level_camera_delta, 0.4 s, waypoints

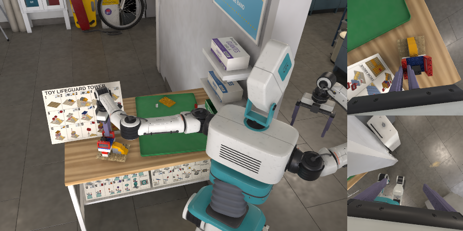R 635 943 1068, 0 100 0, 84 0 -54, 128. L -332 1142 1236, 0 100 0, -14 0 -99, 14. Base. Camera 1246, 1 64 77, 100 -2 0

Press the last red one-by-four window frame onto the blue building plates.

R500499500 L501500499500500500514 B500500500
